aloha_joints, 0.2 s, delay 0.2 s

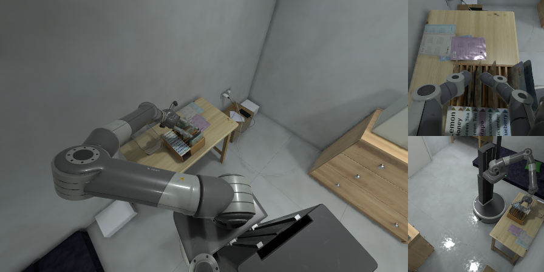R joints -63 67 -67 109 21 38 149, 619 -47 211, 21 -63 -75, -96 -27 -5, 13, tips 0 -19 176, 30 124 157, 0 17 178, -30 124 157. Torso joints 774. Base. Head -28 55. Camera 4 123 932, 51 -27 -82, -47 -88 0
[-1.105, 1.174, -1.162, 1.905, 0.366, 0.671, 2.603, 0.09, 0.000, -0.019, 0.176, 0.030, 0.124, 0.157, 0.000, 0.017, 0.178, -0.030, 0.124, 0.157, 0.774, 0.000, 0.000, 0.000, -0.488, 0.959]

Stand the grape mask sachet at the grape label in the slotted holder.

[-1.125, 1.139, -1.204, 1.911, 0.332, 0.709, 2.578, 0.10, 0.000, -0.019, 0.176, 0.030, 0.125, 0.157, 0.000, 0.017, 0.178, -0.030, 0.125, 0.157, 0.774, 0.000, 0.000, 0.000, -0.486, 0.960]
